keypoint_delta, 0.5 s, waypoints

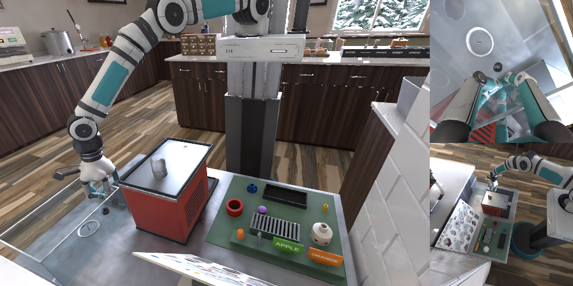R -396 495 489, -3 100 -9, 36 10 93, 3, tips 0 -7 140, 9 -5 142, 5 9 143, -6 9 143, -10 -5 141. Base. Camera 576, -2 53 85, 100 4 0

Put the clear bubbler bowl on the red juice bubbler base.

R505294502491498478506503517t500518485i467512468m480471467r520471467l531512470 B500500500
